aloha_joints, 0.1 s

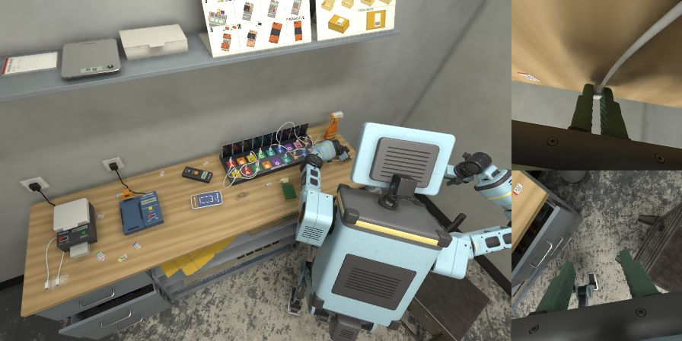R joints 152 70 -92 121 103 -100 53, 428 -335 1106, 26 1 -96, -1 -100 -1, 56. L joints 107 9 -101 38 138 -38 118, 734 15 823, 34 -69 -64, 90 44 0, 10. Torso joints 387. Base. Camera -493 410 2036, 61 10 -78, 25 -97 6
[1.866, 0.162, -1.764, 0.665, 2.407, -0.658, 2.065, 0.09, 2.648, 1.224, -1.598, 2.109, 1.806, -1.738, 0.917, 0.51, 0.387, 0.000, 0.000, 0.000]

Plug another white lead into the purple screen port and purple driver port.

[1.940, 0.234, -1.791, 0.813, 2.358, -0.643, 2.120, 0.00, 2.648, 1.224, -1.598, 2.109, 1.806, -1.738, 0.917, 0.51, 0.387, 0.000, 0.000, 0.000]
